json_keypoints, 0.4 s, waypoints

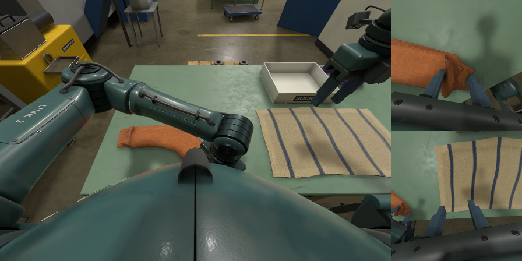R 369 -319 1020, 1 0 -100, 17 -99 0, 45. L 263 -58 835, 6 5 -100, -77 -64 -8, 48. Base. Head 0 54. Camera 101 -1 1265, 58 0 -81, 0 -100 0
{"right": {"points": [367.9, -319.1, 1140.4, 363.8, -286.4, 1020.4, 375.0, -350.8, 1020.3]}, "left": {"points": [255.8, -64.0, 954.3, 236.6, -79.4, 832.0, 289.0, -35.8, 837.4]}, "base": [0.0, 0.0, 0.000], "head": [-0.002, 0.949]}

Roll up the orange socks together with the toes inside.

{"right": {"points": [369.4, -318.5, 1139.5, 365.2, -285.8, 1019.6, 376.4, -350.3, 1019.5]}, "left": {"points": [269.9, -52.5, 948.5, 271.3, -50.3, 828.1, 286.9, -37.1, 830.2]}, "base": [0.2, 0.1, 0.000]}
